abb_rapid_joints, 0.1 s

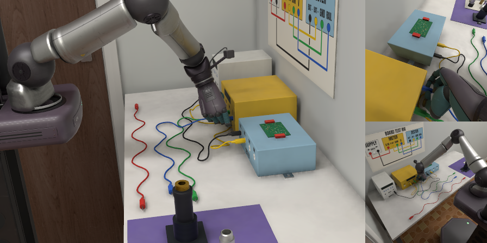R joints 17 66 56 98 88 -65 2, 581 139 33, 42 36 -83, -1 -91 -40, 0, tips 13 39 104, 18 60 108, 6 45 63, -11 43 56, -22 42 51. Torso joints 684. Base. Camera 343 -1234 608, 6 92 -38, 99 -10 -7
MoveAbsJ [17.0,65.5,55.7,98.0,87.8,-64.7,2.4], vmax, fine, tool0;
g_MoveTo 0.0;
Set_thumb [13.5,38.6,103.7];
Set_index [18.0,60.4,107.8];
Set_middle [6.3,44.7,62.8];
Set_ring [-10.5,43.3,56.0];
Set_little [-22.3,42.1,51.1];
Set_torso [683.6];
Set_base [0.0,0.0,0.0];

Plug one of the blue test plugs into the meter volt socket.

MoveAbsJ [17.6,65.2,55.6,98.8,87.1,-64.1,2.8], vmax, fine, tool0;
Set_thumb [22.1,62.5,85.0];
Set_index [25.5,30.4,85.2];
Set_middle [6.3,44.5,63.3];
Set_ring [-10.7,43.5,55.9];
Set_little [-21.9,42.1,50.9];
Set_base [0.3,0.0,0.0];
